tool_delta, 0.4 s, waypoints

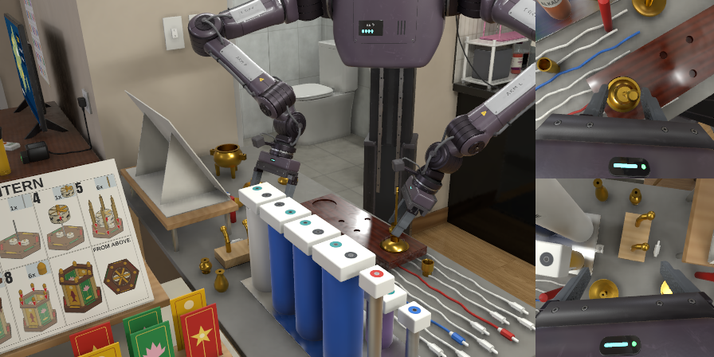R -31 588 1226, -32 90 -30, -68 0 73, 110. L 288 641 1155, -50 87 4, 9 0 100, 50. Base. Camera 733, -2 39 92, 100 5 0

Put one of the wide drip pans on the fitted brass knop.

R442453521518506466462 L541500426500500500500 B500500500
